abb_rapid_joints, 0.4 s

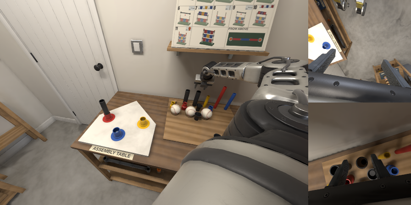R joints 87 93 -106 68 -105 49 46, 347 -747 186, 25 -43 -87, -87 -50 0, 53. L joints 160 40 -112 100 -35 107 -122, 292 177 570, 0 0 -100, 0 100 0, 110. Torso joints 483. Base. Head -43 40. Camera 102 -58 586, 56 -52 -64, -68 -73 0
T_ROB_R: MoveAbsJ [87.1,92.8,-106.0,68.5,-104.8,49.1,45.7], vmax, fine, tool0;
T_ROB_R: g_MoveTo 53.1;
T_ROB_L: MoveAbsJ [159.7,40.4,-112.0,100.4,-35.1,107.3,-121.8], vmax, fine, tool0;
T_ROB_L: g_MoveTo 110.0;
Set_torso [483.0];
Set_base [0.0,0.0,0.0];
Set_head [-43.0,40.1];

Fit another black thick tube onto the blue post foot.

T_ROB_R: MoveAbsJ [85.8,92.0,-107.1,67.0,-103.8,47.1,46.2], vmax, fine, tool0;
Set_head [-42.9,40.0];
